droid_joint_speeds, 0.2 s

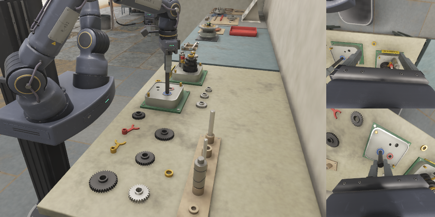R joints -42 51 7 74 -20 71 26, 421 138 1006, 0 0 -100, -50 87 0, 16. L joints -5 -13 -22 113 -25 74 -11, 283 377 1068, 0 0 -100, 0 100 0, 110. Torso joints 518. Base. Camera 679 -784 1358, -25 84 -49, 96 29 0

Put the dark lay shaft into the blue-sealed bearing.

[0.03, 0.06, -0.02, 0.10, -0.02, -0.16, 0.01, 1.00, 0.00, 0.00, 0.00, 0.00, 0.00, 0.00, 0.00, 0.00, 0.000, 0.000, 0.000, 0.00]
